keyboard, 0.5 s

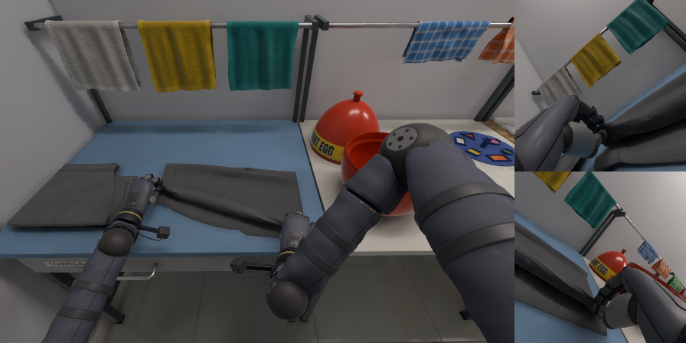R 92 509 341, 17 79 59, 22 -62 76, 0, tips 14 44 123, 17 59 126, 4 58 126, -12 51 122, -28 52 109. L -314 511 487, 0 62 79, 0 79 -62, 0, tips 16 -46 121, 21 -61 126, 3 -58 126, -12 -52 122, -28 -54 109. Base. Head 0 42. Camera 1329, 0 67 74, 100 0 0

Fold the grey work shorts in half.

R> z13 thumb -3 -33 13 index 1 18 6 middle -1 11 4 ring 0 9 0 little 1 8 0 L> z10 thumb -3 28 10 index 1 -16 5 middle -1 -9 3 ring 0 -7 0 little 0 -6 0
